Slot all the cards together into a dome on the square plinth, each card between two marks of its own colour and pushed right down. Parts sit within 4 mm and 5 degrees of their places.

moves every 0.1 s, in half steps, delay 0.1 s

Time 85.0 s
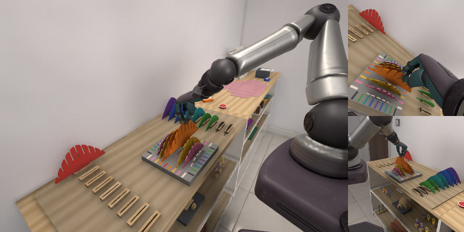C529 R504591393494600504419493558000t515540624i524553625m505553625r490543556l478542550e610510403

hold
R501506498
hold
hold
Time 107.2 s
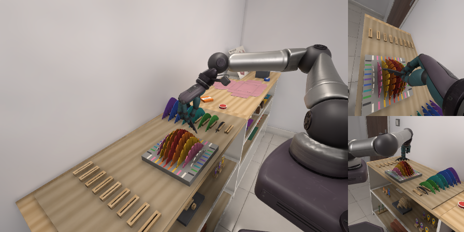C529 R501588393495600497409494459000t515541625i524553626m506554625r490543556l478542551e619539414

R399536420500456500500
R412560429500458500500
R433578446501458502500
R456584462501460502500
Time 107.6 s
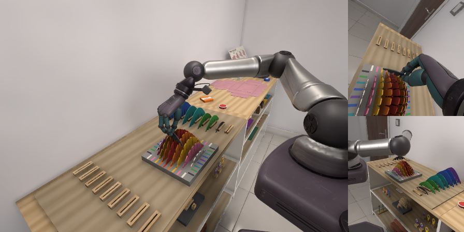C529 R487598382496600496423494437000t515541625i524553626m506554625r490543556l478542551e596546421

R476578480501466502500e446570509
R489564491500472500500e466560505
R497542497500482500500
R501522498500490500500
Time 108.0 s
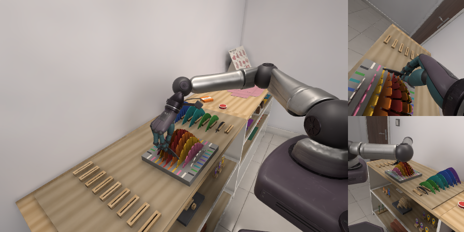C529 R484608380497600495433494426000t515541625i524553626m506554625r490543556l478542551e589556422

hold
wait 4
R502498501
R504498501
hold
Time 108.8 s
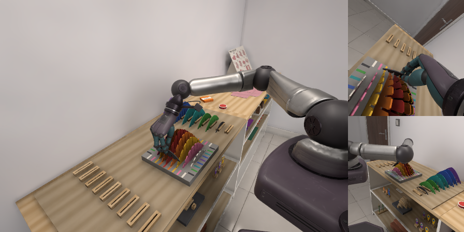C529 R484609380497600495434494425000t515541625i524553626m506554625r490543556l478542551e588557422

hold
hold
R501504498499502502500
R501510496499502504500
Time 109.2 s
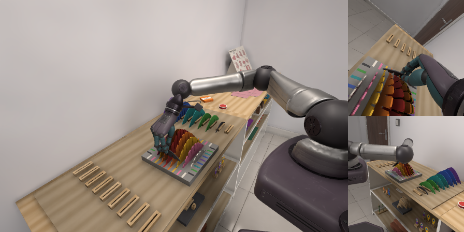C529 R485610380496600495434494425000t515541625i524553626m506554625r490543556l478542551e589557422

R501516498
R501518498499500502500
R502524499
R502528499
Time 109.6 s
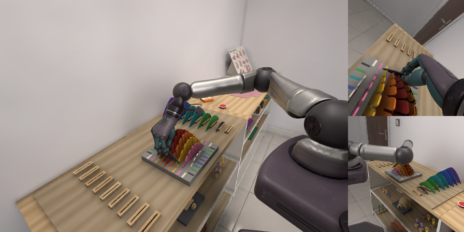C529 R484614380494600494434492426000t515541625i524553626m506554625r490543556l478542551e590560422

R502524499
hold
R502508499t504518493m500491495
hold
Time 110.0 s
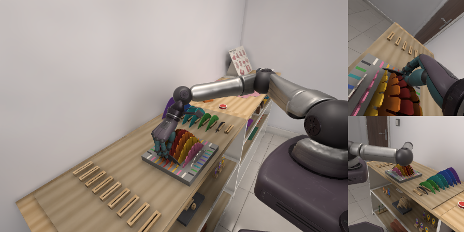C529 R484615380494600494434492426000t514541625i524552626m506554625r490543556l478542551e590561422

hold
hold
R501500498t502514495i498493497m499494497
R501496498t501505499i499497499m499498499
R501488498t500499500i500501500m500501500
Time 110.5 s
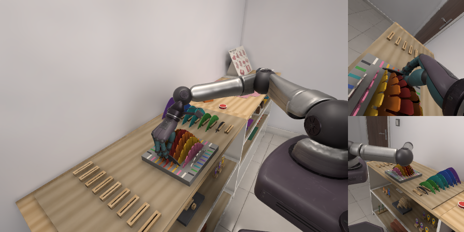C529 R484616380494600494434492426000t515540625i524553626m507555625r490543556l478542551e589561422

R503480497t500497500i500503500m500503500e500494500
R504470493502498499500t500495500i501507501m501505500e498490501
R504468484503496497500t500492499i500509499m500508499r500498504l501498502
R507474473507492494500t500494499i499506499m499504500r500499503l501497503
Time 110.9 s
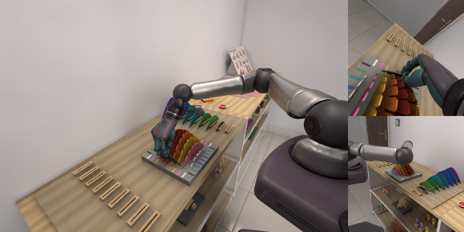C529 R485611378496600495435493425012t515534625i525560626m507561625r490542558l479541552e589559422

R509486464508488492500r500498507l500499504
R507500467508488492500t501500500i499500500r500500504l500499503
R506510476r500500504
R503518489503496497500r500500502l500500502
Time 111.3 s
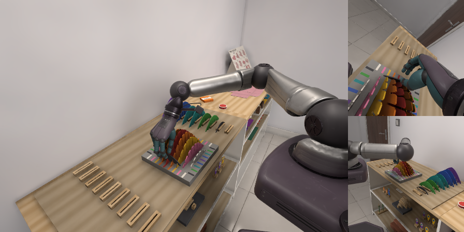C529 R486611374500600499439499421014t515532624i523561625m506562625r490541562l478539556e585555422

R503524495r500500502l500500502
R501528498r500500502
R500532500r500500502l501500502
R502526499t500498501r500499501
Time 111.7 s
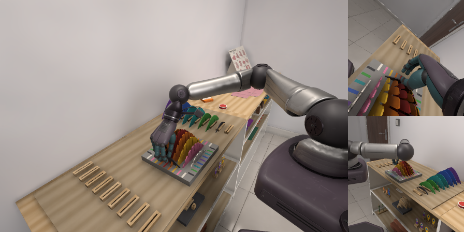C529 R486614373500600500439500420012t515535623i523561625m506562625r490541565l479539558e584555422

R502528499r500499501l501500502
R500526500t500496502
Rt499494502l500500501
Rt499492502
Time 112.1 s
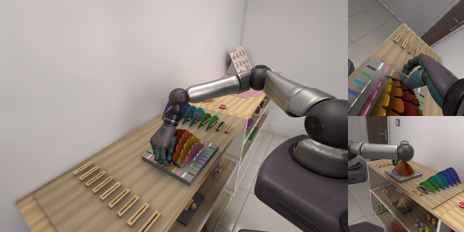C529 R485617373501600500440500420010t516537624i523561625m506561625r490540566l479539560e583557422

hold
Rt499492501
Rt499491501
hold
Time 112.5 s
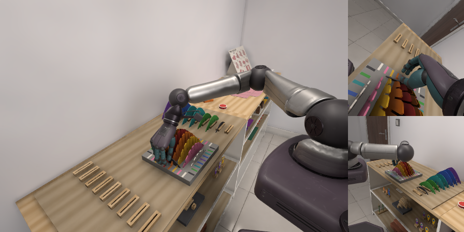C529 R486617373501600500440500420012t515535624i523561625m506561625r490540566l479539560e584557422

Rt499491501
hold
Rt499492502
hold
hold
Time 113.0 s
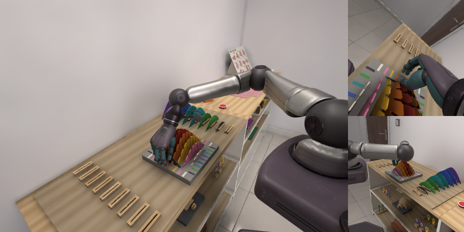C529 R486617373500600500440500420014t515532624i523561625m506561625r490540566l479539560e584557422

hold
hold
hold
R503480503500504500500e506496500
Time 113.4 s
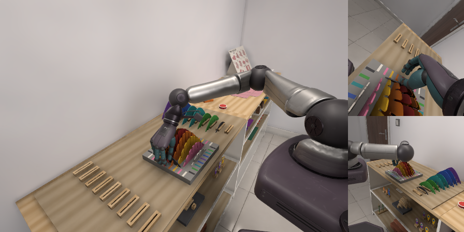C529 R486617373501600500440500420015t515531625i523561625m506561625r490540566l479539560e584557422

R505456505500510500500t500495500e515480500
R511424511499522502500t500496500e533460499
R522404519499534502500t501502499e557436496
R539400537499542502500t501505499e583430491
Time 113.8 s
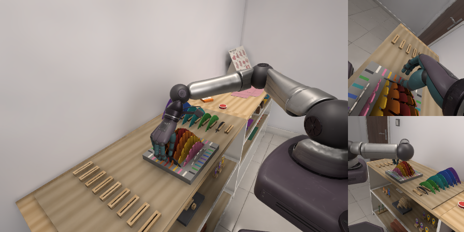C529 R487607375500600499431499427019t514527625i523561625m506561625r490540566l479539560e589551421

R558408559501544502500t501505499e601434484
R575430577501546502500e620450477
R585452588501546502500t500502500e631464470
R590474593501546502500e633478463
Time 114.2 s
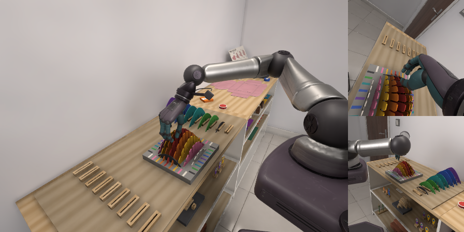C529 R498593387498600500414498449015t515532624i523561625m506561625r490540566l479539560e608541418

R593490596501548502500e629488456
R593504596501548502500
R593514596501548502500
R593522596501548502500
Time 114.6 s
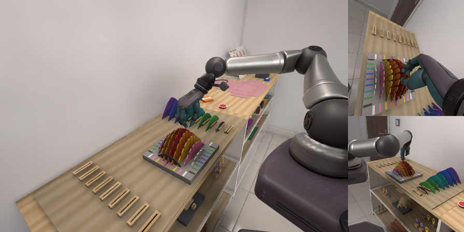C529 R512593402497600500404497472014t515532624i523561625m506561625r490540566l479539560e630539410

R593528594501548502500e593502441
R593534594501548502500e582510444
R590538591501548502500
R588540592501548502500
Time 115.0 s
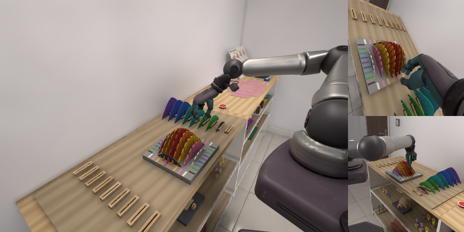C529 R528598419496600501400496501014t515532624i523561625m506561625r490540566l479539560e645540400

R587544590501548502500e551502452
R587550590501548502500e546504456
R585554588501548502500e534508466
R582558585501546502500
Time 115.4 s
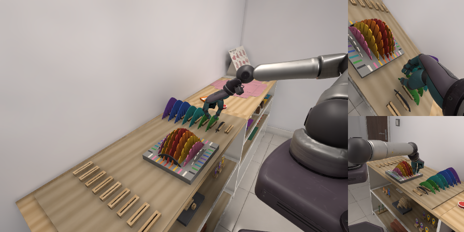C529 R545607437494600502406494533014t515532624i523561625m506561625r490540566l479539560e653541392

R575562577501544502500
R561564562501544502500e507492490
R546564545502540501500e494490502
R526558526502526499500
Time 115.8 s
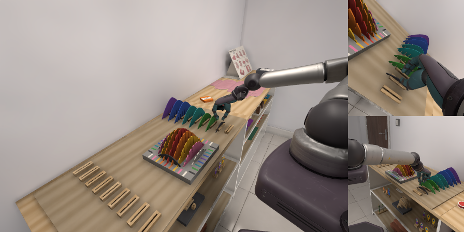C529 R555617448494600503416493554014t515532624i523561625m506561625r490540566l479539560e655541390

R511548511502512499500
R502530501
hold
hold
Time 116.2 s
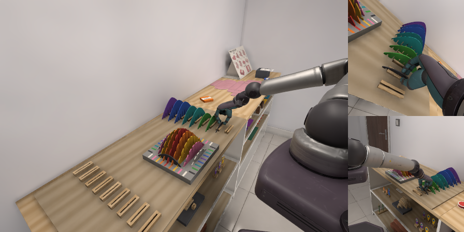C529 R558625450494600504421493561014t515532624i523561625m506561625r490540566l479539560e654541391

hold
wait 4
R499498496
hold
hold
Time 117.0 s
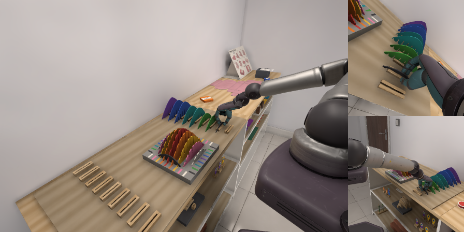C529 R558625450494600505421493560014t515532624i523561625m506561625r490540566l479539560e654541391

hold
R497498497t500505500i500495500m500495500
R495498495500502500500
Ri500495500m500495500
Rt500505500i500495500m500495500
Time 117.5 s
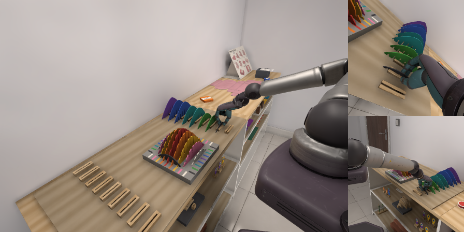C529 R557625450494600504421493561005t515537624i523557625m506557625r490540566l479539560e654541391

R499498498i500495500m500495500
R499496498t500504500i500495500m500495500
R499490498t500503499i500498499m500499499
R499480498t501510496i499496498m500497497r500500498l500500498
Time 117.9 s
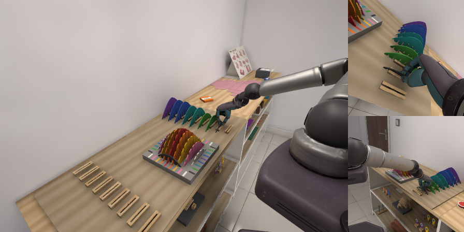C529 R557624450494600504421493561000t515538625i524553626m506553626r490540566l479539560e654540391

R499468498t502517493i498494497m499494496r500500497
R499460498t502517493i498493497m499493496l501500497
R499468498i498491497m499492497r500500497l501501497
Ri498491496m500492496r500500497
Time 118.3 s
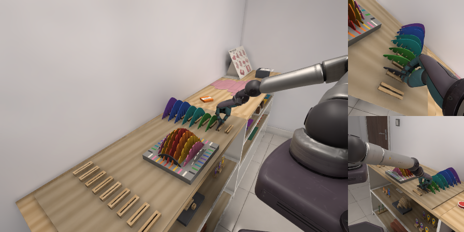C529 R557619450494600505421493561000t515541624i523554626m506554625r490540563l479539557e654537390

Rl501500498
Rr500500497l500500498
hold
Rr500501497l500500498
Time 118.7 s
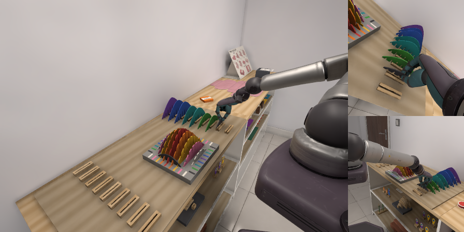C529 R557618450494600504421493561000t515540624i523553625m507553625r490540559l479540554e654536390

R494492493498506499500
R486482485495520495500r500501498l500501498e476462509
R473474477493532491500e459442516
R464472468491540490500
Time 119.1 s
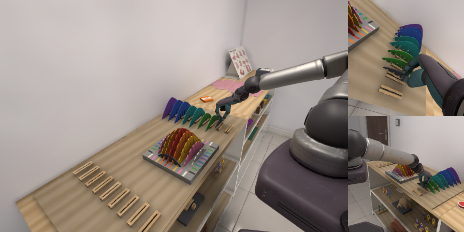C529 R555616448497600502427496568000t515540624i523553625m507553625r490541557l479541552e651531391

R459474466491542490500r499501499l500501499
R457478464492544492500
R456480462492546494500
R456482462492546494500e439478536
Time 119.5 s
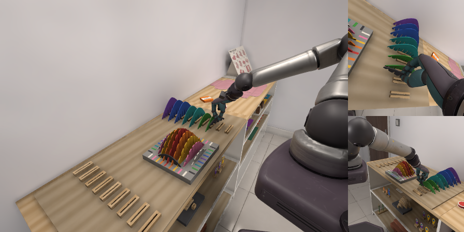C529 R547612441502600496450505586000t515540624i523553625m507553625r490542556l478542551e641523396

R456484460493546496500
R456484460493548498500
R458486460495548497500
R458486460498550499500
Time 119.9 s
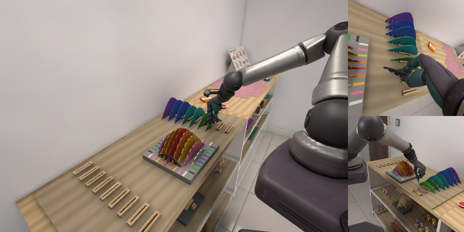C529 R540610434502600491476509597000t515540624i523553625m507553625r490542556l478542551e630520402

R458488460500548500500
R457488458502548501500e419490529
R457490458504548501500e414492528
R457488458506548500500e408494526
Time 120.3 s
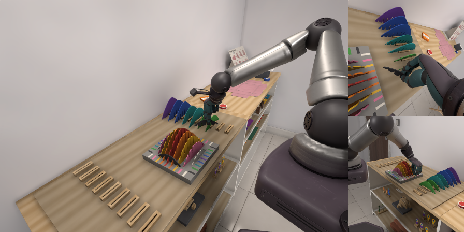C529 R532608427499600493505507600000t515540624i523553625m507553625r490542556l478542551e616517407

R457490458508548498500e400494522
R457492456510546497500e395496519
R457494456512546497500e390502516
R457496456512546497500
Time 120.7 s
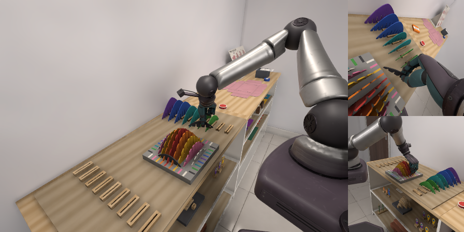C529 R525607421499600498529502596000t516540624i523553625m507553625r490542556l478542551e598516410

R455498457511544495500
R455502459513542494500
R461508463513538494500
R471518471511530495500e410506490
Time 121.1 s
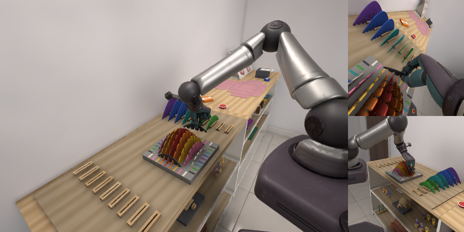C529 R518607415503600505553494585000t516540624i523553625m507553625r490542556l478542551e579518411

R483518482507520496500e434498485
R493512491
hold
R502500499500502500500
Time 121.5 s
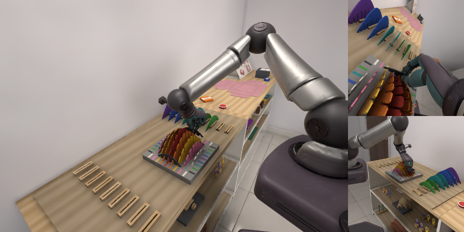C529 R515610412505600508560490579000t516540624i523553625m507553625r490542556l478542551e571518409

hold
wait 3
R504498499
hold
R504500501
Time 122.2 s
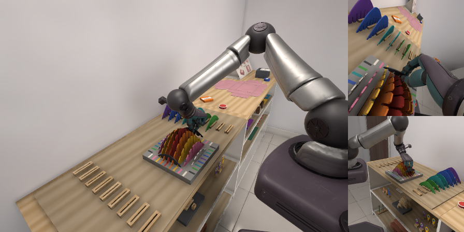C529 R515610412505600508560490579000t516540624i523553625m507553625r490542556l478542551e571518409

hold
hold
R502498499
hold
hold
